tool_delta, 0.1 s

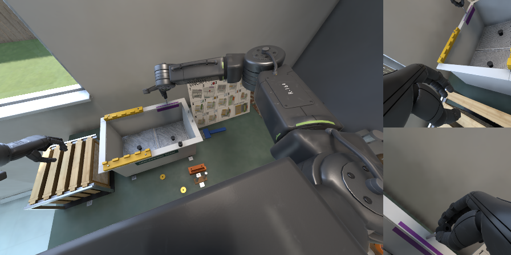R -132 444 474, 1 100 5, -33 -5 94, 9, tips 13 27 104, 20 47 105, 5 51 105, -9 36 47, -18 35 43. L -460 420 160, 0 100 0, -26 0 -96, 27, tips 12 -20 105, 20 -59 105, 5 -59 105, -8 -34 56, -17 -33 50. Base. Head -19 57. Camera 715, 0 84 54, 100 0 0

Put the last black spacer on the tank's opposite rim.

R500499507500500500491t501514496i499496498m499491496r500499501l501499501 L500500500500500500501t500500500i500499500m500500500r500500499l500500500 B500500500 E500500
